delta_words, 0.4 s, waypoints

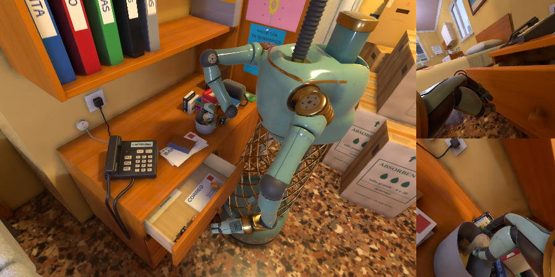R 35 633 829, -13 92 37, -61 -37 70, 24, tips 13 20 105, 18 56 105, 4 56 105. L 84 787 363, -47 82 34, 84 29 46, 5, tips 13 -30 105, 18 -48 106, 4 -49 106. Camera 874, 5 68 73, 100 -7 0

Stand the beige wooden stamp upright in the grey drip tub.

R down 5 tipaway 0 open 4t500497500i500503500m500502500 L left 1 tipnear 1 close 1t500500500i500500500m500500500
